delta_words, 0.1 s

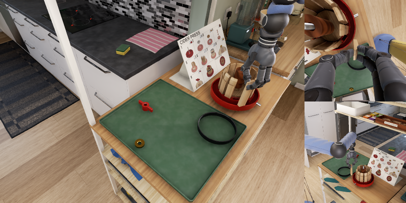R 423 530 663, 0 100 -4, 34 -4 -94, 5, tips 0 -14 176, 15 14 178, -15 13 178. Base. Camera 736, -1 69 72, 100 1 0

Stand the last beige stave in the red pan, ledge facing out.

R left 6 up 8 away 20 cw 23 tipright 1 close 5t500514494i500489496m500488495
